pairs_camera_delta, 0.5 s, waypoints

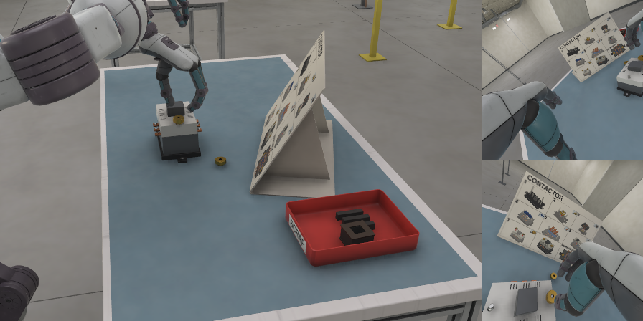R -143 -145 1329, 1 87 49, 94 15 -29, 38, tips 19 29 153, 35 86 154, 9 88 154. L -246 -423 1657, 0 87 49, -99 -7 13, 119, tips 21 14 152, 30 -130 154, 6 -130 154. Base. Camera 676, 0 -87 -49

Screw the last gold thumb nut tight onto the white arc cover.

R: position x=+57 y=+11 z=-23 rotation rx=+0.2 ry=-29.6 rz=-16.4 grip=+2 thumb thumb_x=+1 thumb_y=-2 thumb_z=+1 index index_x=+0 index_y=+1 index_z=+0 middle middle_x=+0 middle_y=+0 middle_z=+0 | L: position x=+1 y=+0 z=-1 rotation rx=+0.0 ry=+0.0 rz=+0.0 | base forward=+0 left=+0 turn_left=+0.0
